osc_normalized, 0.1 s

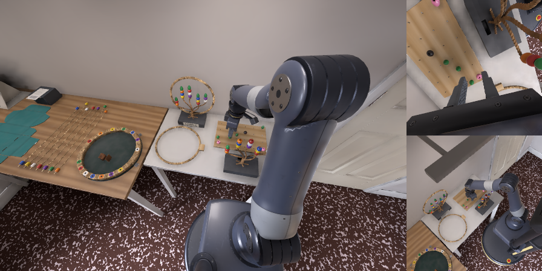R 474 118 143, -2 0 -100, -98 19 1, 32. Base. Camera 13 169 714, 58 12 -81, 20 -98 0

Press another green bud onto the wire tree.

[0.086, -0.010, -0.107, 0.000, 0.002, 0.007, 0.41, 0.000, 0.000, 0.000]
